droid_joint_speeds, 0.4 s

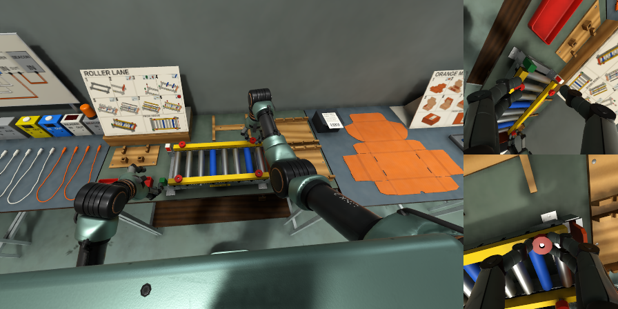R joints 43 -10 54 -7 -97 109, 626 -146 96, 0 0 -100, -23 -97 0, 20, tips 0 -18 144, 12 18 146, -12 19 146. L joints -21 17 144 9 -86 -133, 410 262 184, 60 0 -80, 67 56 50, 60, tips 0 39 145, 12 -38 147, -12 -38 147. Torso joints 891. Base. Camera 126 -5 731, 55 -5 -83, -8 -100 0

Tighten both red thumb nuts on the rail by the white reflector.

[0.02, 0.00, -0.04, 0.00, 0.01, -0.03, 0.94, 0.000, -0.082, 0.044, 0.000, 0.066, 0.030, 0.000, 0.065, 0.027, -0.15, 0.89, -0.01, 0.37, 0.31, 0.71, 0.52, 0.000, 0.000, 0.000, 0.000, 0.000, 0.000, 0.000, 0.000, 0.000, 0.000, 0.000, 0.000, 0.000]
